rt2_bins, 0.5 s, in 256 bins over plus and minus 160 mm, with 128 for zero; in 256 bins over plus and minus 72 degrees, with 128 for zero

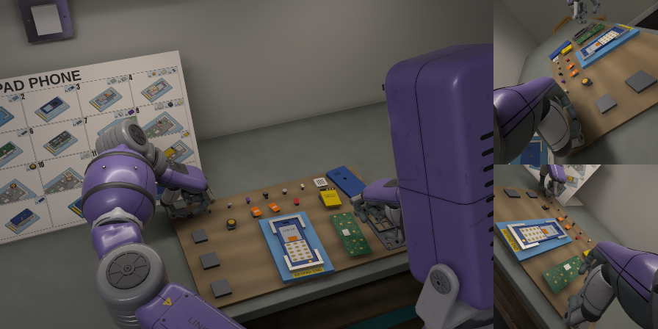R 422 -104 45, -1 0 -100, 96 28 -1, 26, tips 16 19 107, 16 75 108, 6 44 75, -10 40 66. L 632 185 13, 0 0 -100, 7 100 0, 1, tips 17 -34 106, 18 -57 108, 7 -44 71, -10 -40 63. Base. Camera -103 397 761, 71 -32 -63, -41 -91 0

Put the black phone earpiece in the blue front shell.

0 128 128 128 128 128 128 187 128 128 128 128 128 128 128 128 128 128 128 128 116 109 154 128 128 128 255 128 128 128 128 128 128 128 128 128 128 128 128 128 128 128
